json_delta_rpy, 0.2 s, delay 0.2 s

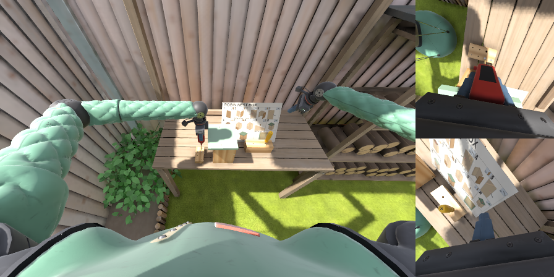R 803 -517 1064, 36 24 -90, 86 -45 22, 0. L 673 37 976, 0 -2 -100, 100 0 0, 42. Base. Head 0 52. Camera 141 -5 1643, 61 0 -79, 0 -100 0

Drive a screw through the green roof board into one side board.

{"left": {"grip": 0.30}}
